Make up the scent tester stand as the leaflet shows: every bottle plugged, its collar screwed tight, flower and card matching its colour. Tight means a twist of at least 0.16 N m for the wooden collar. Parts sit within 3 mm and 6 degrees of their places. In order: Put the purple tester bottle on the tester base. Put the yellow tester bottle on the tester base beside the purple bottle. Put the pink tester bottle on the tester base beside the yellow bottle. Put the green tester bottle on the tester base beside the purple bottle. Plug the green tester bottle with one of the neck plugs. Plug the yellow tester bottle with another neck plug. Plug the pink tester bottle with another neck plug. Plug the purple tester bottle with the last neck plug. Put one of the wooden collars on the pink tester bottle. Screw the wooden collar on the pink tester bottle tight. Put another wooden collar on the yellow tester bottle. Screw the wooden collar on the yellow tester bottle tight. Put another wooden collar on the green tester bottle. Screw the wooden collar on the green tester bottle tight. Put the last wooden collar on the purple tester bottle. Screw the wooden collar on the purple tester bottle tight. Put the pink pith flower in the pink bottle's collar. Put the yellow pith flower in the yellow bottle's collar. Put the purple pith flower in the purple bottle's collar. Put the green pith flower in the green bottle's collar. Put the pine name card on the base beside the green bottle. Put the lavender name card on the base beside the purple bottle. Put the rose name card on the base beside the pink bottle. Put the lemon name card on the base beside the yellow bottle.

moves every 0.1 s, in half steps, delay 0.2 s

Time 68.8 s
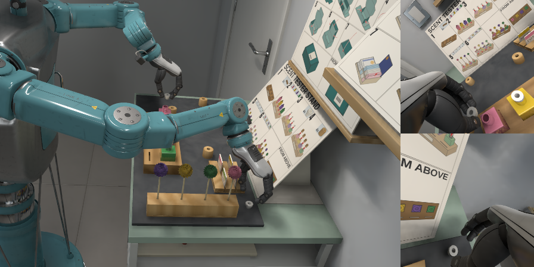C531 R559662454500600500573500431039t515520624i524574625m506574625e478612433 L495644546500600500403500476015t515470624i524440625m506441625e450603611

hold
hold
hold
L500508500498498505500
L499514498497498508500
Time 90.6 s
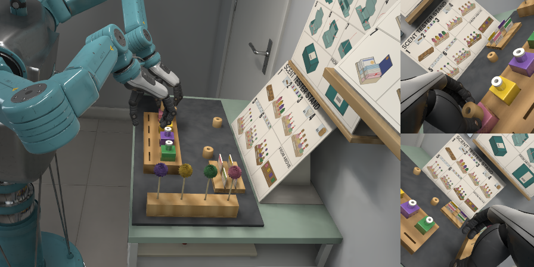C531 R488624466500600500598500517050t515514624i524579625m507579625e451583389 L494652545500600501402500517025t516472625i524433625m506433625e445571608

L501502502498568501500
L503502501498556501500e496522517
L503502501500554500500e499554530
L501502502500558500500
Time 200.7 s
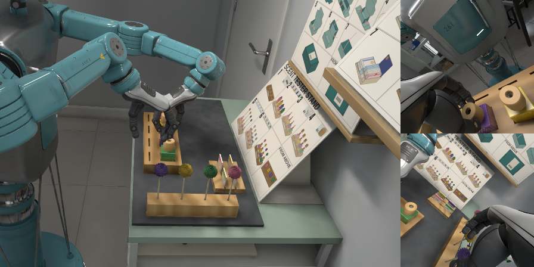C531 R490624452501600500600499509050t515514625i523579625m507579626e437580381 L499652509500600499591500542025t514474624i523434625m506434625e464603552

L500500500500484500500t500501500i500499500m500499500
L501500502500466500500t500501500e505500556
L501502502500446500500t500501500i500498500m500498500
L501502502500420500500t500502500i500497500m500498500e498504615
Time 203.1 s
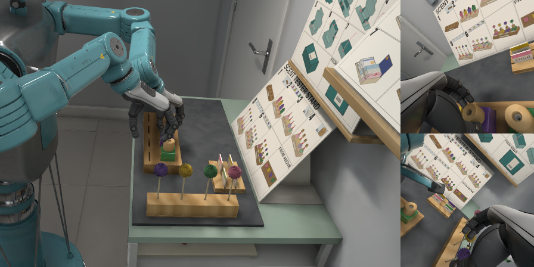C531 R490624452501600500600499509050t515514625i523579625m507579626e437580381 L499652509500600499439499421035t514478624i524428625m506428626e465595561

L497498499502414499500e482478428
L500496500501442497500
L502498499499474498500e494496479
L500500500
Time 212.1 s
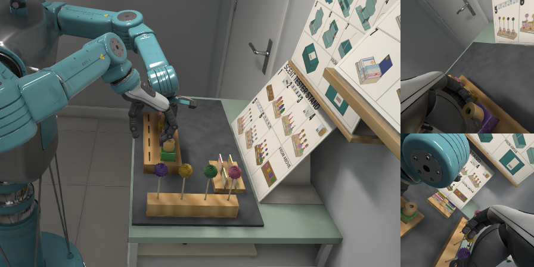C531 R490624451501600500600499509050t515514625i523579625m507579626e437580381 L499652509500600500485500401025t516473624i524434625m506433625e462594545

L500502500500610500500e508504591
L500502500500612500500i499506498
L499502503501612502500
L499502503501612502500
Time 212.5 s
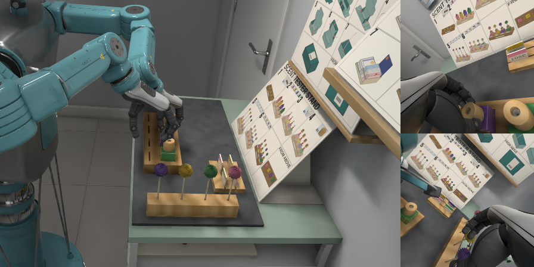C531 R490624452501600500600499509050t515514625i523579625m507579626e437580381 L499652509500600500420500440024t516473624i524435626m506434625e465594561

L501502502499612503500e480496602
L501502502499612503500
L501502502498604501500
L498504501499596503500e481506555
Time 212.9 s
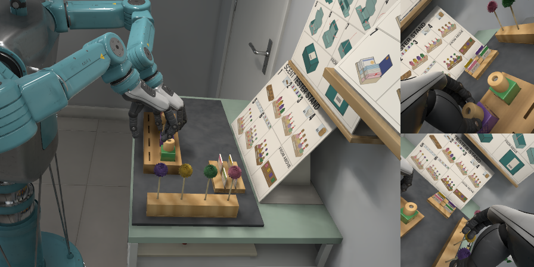C531 R490624452501600500600499509050t515514625i523579625m507579626e437580381 L499652509500600501402500518024t516473624i524435625m506434625e463592582

L501504502499590503500
L501502502499584503500
L501502502499580503500
L503502501499582503500
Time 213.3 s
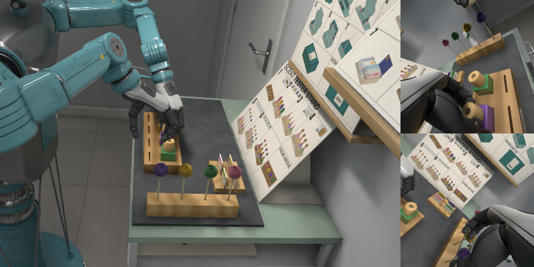C531 R490624451501600500600499509050t515514625i523579625m507579626e437580381 L499653509500600501438499578024t516473624i524434625m506433625e459594595

L502502499499584503500e510568472
L500502500499590503500t498488497
L500502500501600502500
L500502500500608500500
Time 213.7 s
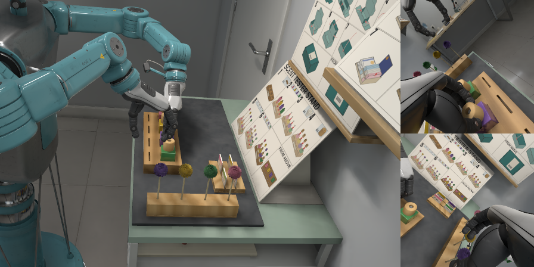C531 R490624452501600500600499509050t515514625i523579625m507579626e437580381 L499653509500600500494500600024t516473624i524434625m506433625e460603593

L502502499500612500500
L500502500500608500500e515476365
L500502500502592499500
L500502500502568499500
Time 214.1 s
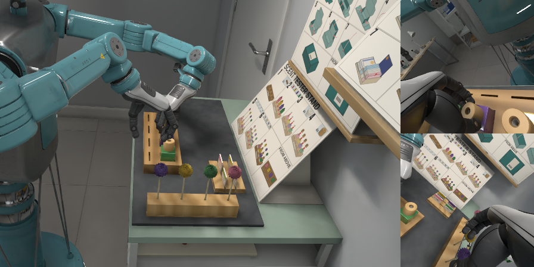C531 R490624452501600500600499509050t515514625i523579625m507579626e437580381 L499653509499600499567501574024t515473624i524434625m506433625e465608573

L500500500502536499500
hold
hold
hold
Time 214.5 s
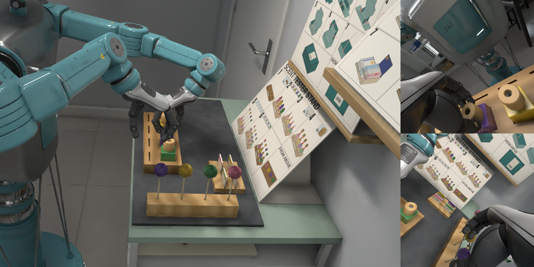C531 R490624451501600500600499509050t515514625i523579625m507579626e437580381 L499653509499600499591502542024t514473624i524435625m506433625e464604551

L500502500502492499500t501492498i500503499m500504498
L500502500502482499500t500498500i500501500m500501500
L500500500500464500500t500501500i500499500m500499500e508502564
L500500500500444500500t500501500i500498500m500498500
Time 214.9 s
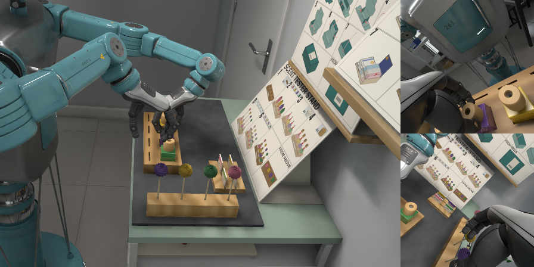C531 R490624451501600500600499509050t515514625i523579625m507579626e437580381 L499653509499600500589500545025t514474624i524435625m506433625e464604552

L501502502500418500500t501502500i500498500m500498500
L501500502499398498500t501502500i500497500m500498500e488504632
L501498502499388498500t501503500i499497500m500497500
L501498502497388499500t500502500
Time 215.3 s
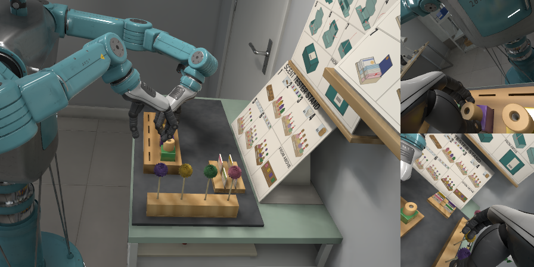C531 R490624452501600500600499509050t515514625i523579625m507579626e437580381 L499653509500600501558499581030t514476625i524432625m506431625e465605570

L500498500496400500500i500499500e476456576
L500498500496412500500
L500498500497420499500t500501500
L500500500498424501500
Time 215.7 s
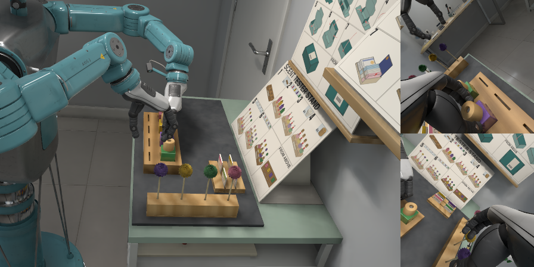C531 R490624452501600500600499509050t515514625i523579625m507579626e437580381 L499653509500600501485499599034t514478625i523430625m506428625e461600592

L500500500498426501500e497468497
L499500498500424500500e504512494
L499500498500416500500
L502500499500406500500
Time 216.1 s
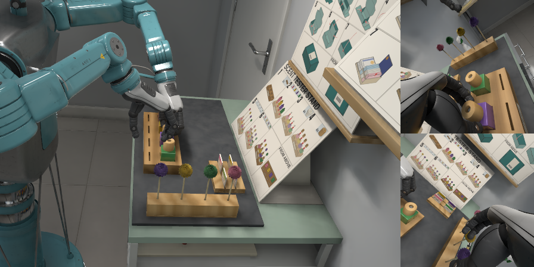C531 R490624452501600500600499509050t515514625i523579625m507579626e437580381 L499653509500600500435499576035t514479625i524429625m506428625e459590594

L502496499499396498500
L502498499499390498500
L502500499502386499500i500499500e521500401
L500500500502384499500t501500500
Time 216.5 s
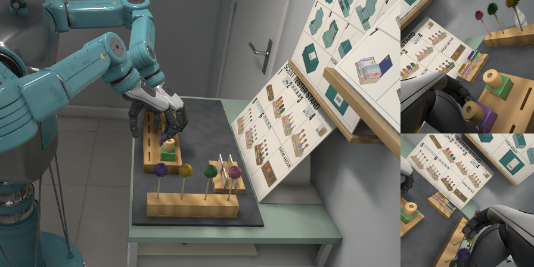C531 R490624452501600500600499509050t515514625i523579625m507579626e437580381 L499653509500600499401500515035t514479625i524430625m506428625e462593587

L499500498502386499500t501499500e510512395
L497502499501386502500
L500500500501386502500
L498500501503386501500e488506406
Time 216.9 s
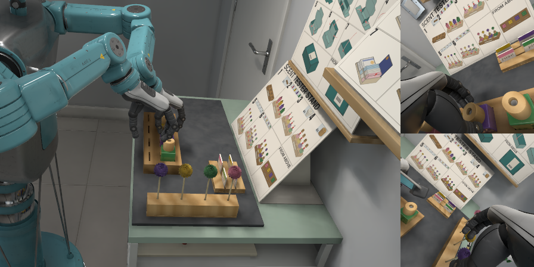C531 R490624452501600500600499509050t515514625i523579625m507579626e437580381 L499653509500600499423500436035t515478625i524429625m506428625e465594566

L497500499503400501500e484486416
L499498498502420499500e482480434
L500500500499450498500
L500498500499478498500
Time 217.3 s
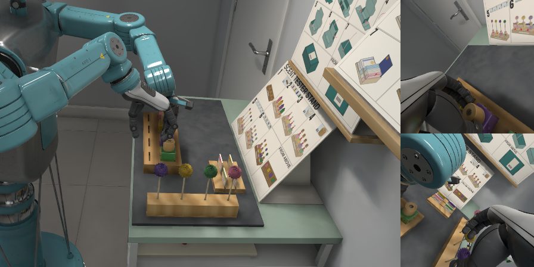C531 R490624451501600500600499509050t515514625i523579625m507579626e437580381 L499653509499600500490500400035t515478625i524429625m506428625e463596547

hold
hold
hold
hold
L500500500500502500500t500495500i500503500m500504500
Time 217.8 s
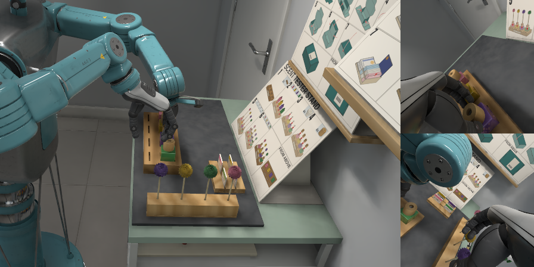C531 R490624452501600500600499509050t515514625i523579625m507579626e437580381 L499653509500600500506500400035t515478625i524429625m506428625e462595542

Lt500494500i500504500m500505500
L501500502500504500500t500499500i500504500m500505500
L501500502500504500500i500504500m500505500
L500500500500510500500i500504500m500499500
L500502500500520500500i500504500m500499500
